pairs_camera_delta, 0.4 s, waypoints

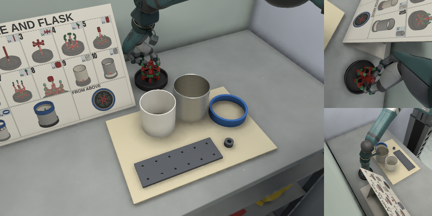R -56 -149 848, 39 48 79, -92 14 37, 19, tips 21 4 126, 20 41 115, 6 34 78. Base. Camera 573, -1 -70 -72

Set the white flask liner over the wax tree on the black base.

position x=-2 y=-27 z=-27 rotation rx=+0.0 ry=-0.1 rz=+0.0 grip=-2 thumb thumb_x=+0 thumb_y=+2 thumb_z=-1 index index_x=+0 index_y=+0 index_z=+0 middle middle_x=+0 middle_y=+1 middle_z=-1 | base forward=+0 left=+0 turn_left=+0.0
